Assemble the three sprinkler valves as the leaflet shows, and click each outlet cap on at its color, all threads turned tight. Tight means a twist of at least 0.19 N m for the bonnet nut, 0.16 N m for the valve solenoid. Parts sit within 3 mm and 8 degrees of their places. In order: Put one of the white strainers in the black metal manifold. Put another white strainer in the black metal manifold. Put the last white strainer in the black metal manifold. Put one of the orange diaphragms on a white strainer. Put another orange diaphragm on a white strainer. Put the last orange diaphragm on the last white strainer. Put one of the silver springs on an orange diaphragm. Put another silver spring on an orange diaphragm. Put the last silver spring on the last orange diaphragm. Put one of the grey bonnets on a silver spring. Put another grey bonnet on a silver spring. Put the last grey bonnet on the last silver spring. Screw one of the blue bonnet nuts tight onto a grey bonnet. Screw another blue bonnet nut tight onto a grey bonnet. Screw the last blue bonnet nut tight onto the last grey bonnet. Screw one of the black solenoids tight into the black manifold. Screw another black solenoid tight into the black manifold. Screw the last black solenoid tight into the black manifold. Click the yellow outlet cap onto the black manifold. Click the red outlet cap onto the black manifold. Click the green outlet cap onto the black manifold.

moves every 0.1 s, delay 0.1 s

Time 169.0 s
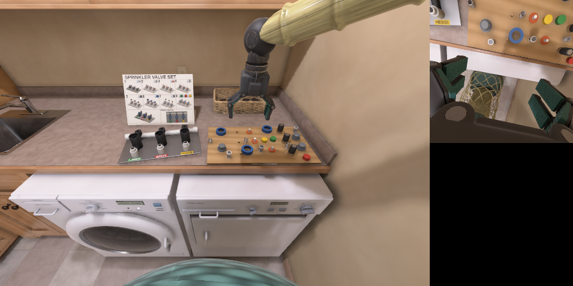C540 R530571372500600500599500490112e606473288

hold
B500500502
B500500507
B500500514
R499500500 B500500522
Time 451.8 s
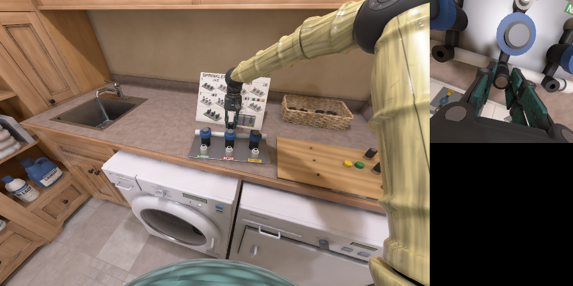C540 R522612425499600500402499520027e575500332

R499502500499554499500
R499503500499554499500
R500503500499554499500
R500503500499553499500
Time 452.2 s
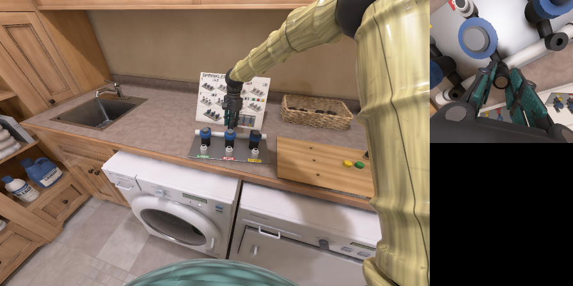C540 R522612425499600500447499585027e562495329

R500503500499553499500
R499503500499554499500
R499503500498554499500
R499503500498554499500
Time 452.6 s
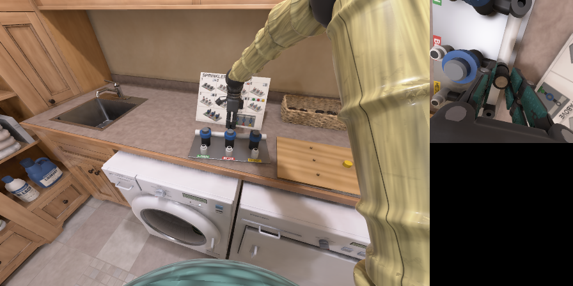C540 R522612425499600501533499594027e545490325

R499503500498554499500
R499503500498553499500e458505496
R499503500498550499500e466505497
R499503500498546499500e483504500
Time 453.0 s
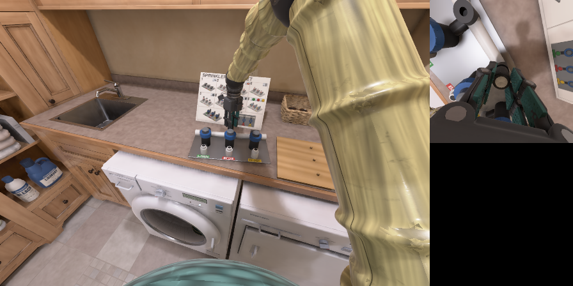C540 R522612425500600501590500543027e530491323

R500503500499545500500e496503501
R500503500499545500500e501502502
R500503500499545500500e504502502
R499503500499545500500e504501502
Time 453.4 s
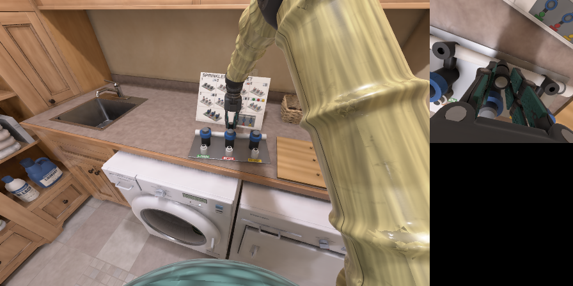C540 R522612425500600500599500486027e528491323

R499503500499545500500e498502501
R499503500499544500500e497502501
R499503500499544500500e501502502
R499503500499545500500e503501502
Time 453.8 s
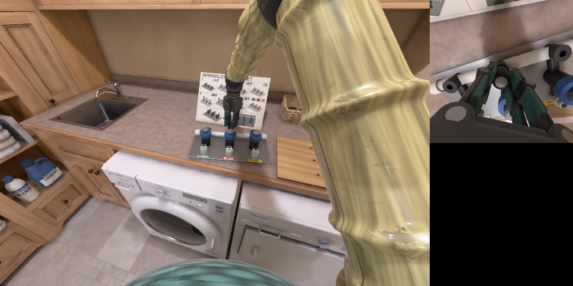C540 R522612425500600501563500422027e528491323

R500503500499545500500e502501502
R499503500499545500500e502502502
R499503500499545500500e501502502
R499503500499545501500e499502502
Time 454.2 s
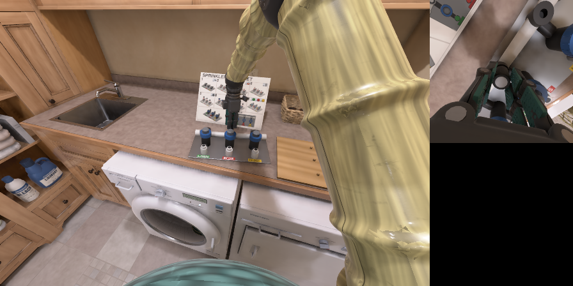C540 R522612425500600501509501400027e529491323

R499503500499545500500e499502502
R499503500498544500500e501502502
R499503500499544501500e502502502
R499503500499545500500e503502502
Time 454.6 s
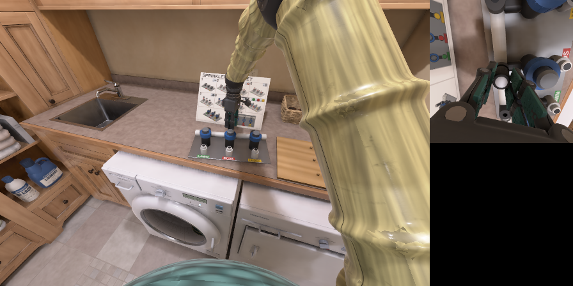C540 R522612425500600501439501421027e528491323

R499503500499545500500e502502502
R500503500499538501500e500502502
R499503500499529501500e500502502
R499503500499517501500
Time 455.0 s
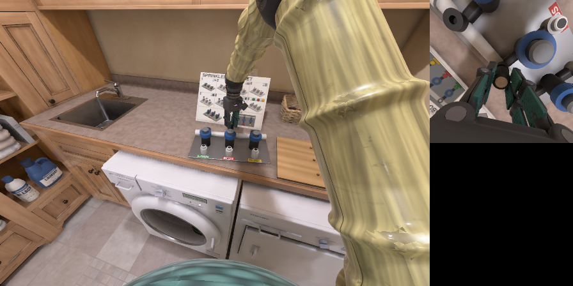C540 R522612425500600501406501465027e528491323

Re503501502
R499503500499501501500
hold
R499503500499500501510
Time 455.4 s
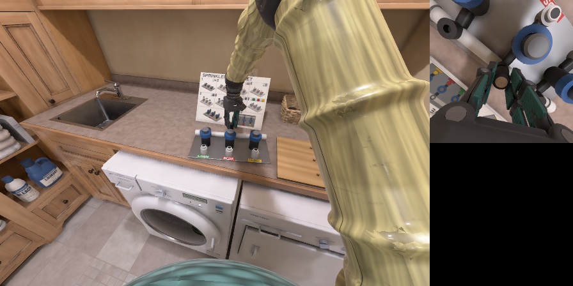C540 R522612425500600501404501471027e528491323

R499503500499500500509
hold
hold
R500499499500499501500
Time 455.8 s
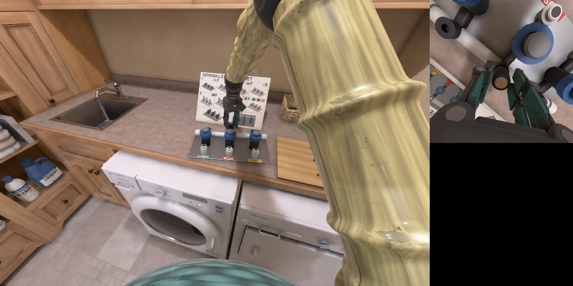C540 R522613425501600500404500471036e527492323

R500499499500491501500
R500500500500480500500
R501500500500466500500e526498504
R500500500500454501500
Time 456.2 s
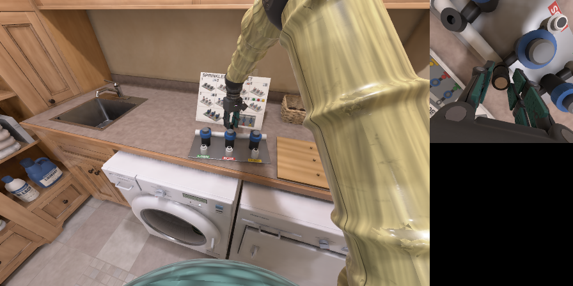C540 R522613425500600500413500451036e530491323

R501499500500449501500
R500499500501448500500e536501506
R499499500501447500500
R500499499500447501500
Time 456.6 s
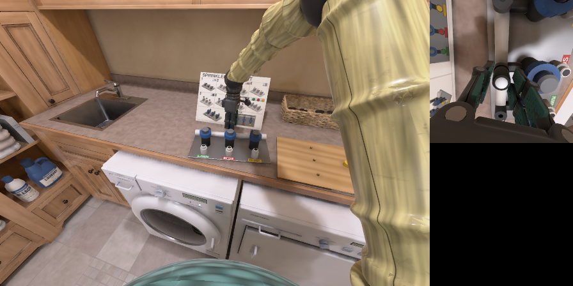C540 R522613425500600500471500404036e545491326

R500500500500447501500
R500500500500448501500e536510508
R500500500500448500500
R500500500500447500500
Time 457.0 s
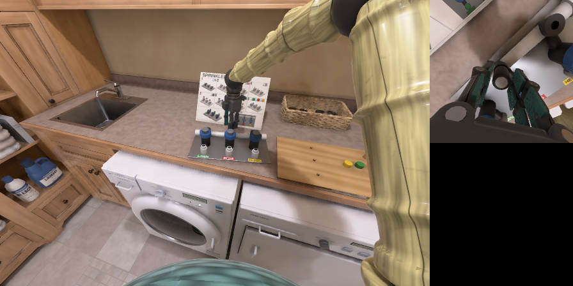C540 R522613425500600500548500412036e560494329

R499499500500447501500e532514507
R499499500500447501500
R501500500500448500500e530517507
R500500499500448500500
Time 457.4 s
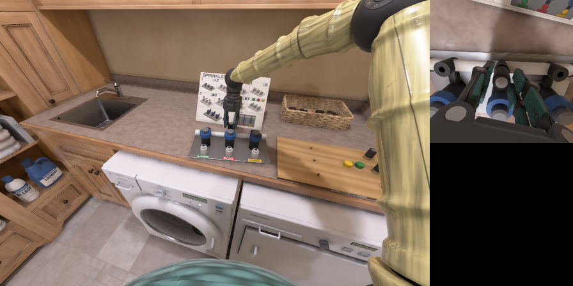C540 R522613425500600500596500474036e573500332

R499500500500447501500
R500500500500447501500e524518506
R500500500501448501500
R500500500501448501500e521518505
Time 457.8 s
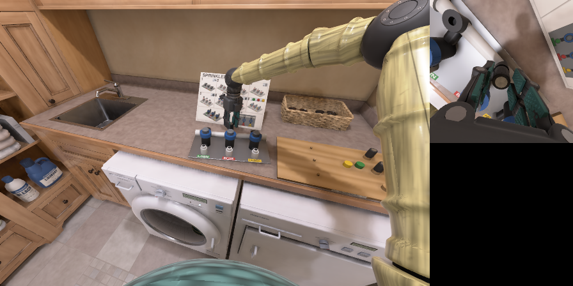C540 R522613425500600500586500550036e585507334

R500499499500447500500
R500500499500447500500e517519505
R499500500500447500500
R500501500500447500500e515519505
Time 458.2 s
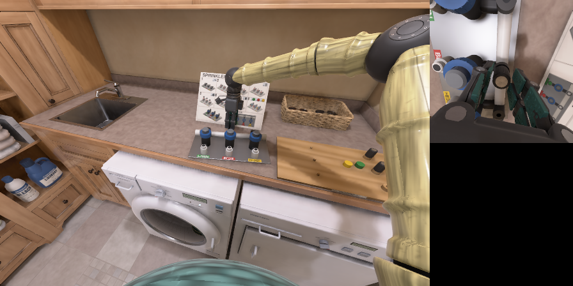C540 R522613425500600499515500599036e594517337

R500500500501448501500
R500500500501448501500e514518504
R500500500500447500500
R500500500500448500500e509516504
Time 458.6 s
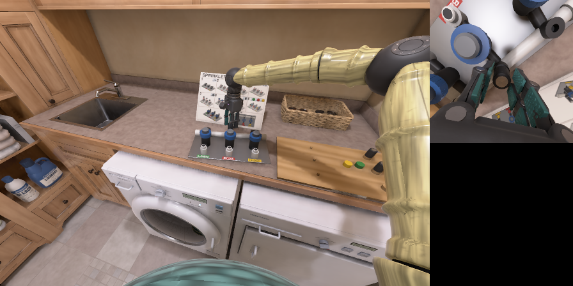C540 R522613425500600500440500580036e600524339

R499500500500457500500
R500499500500469500500
R500499499500483500500
R499500499500494500500
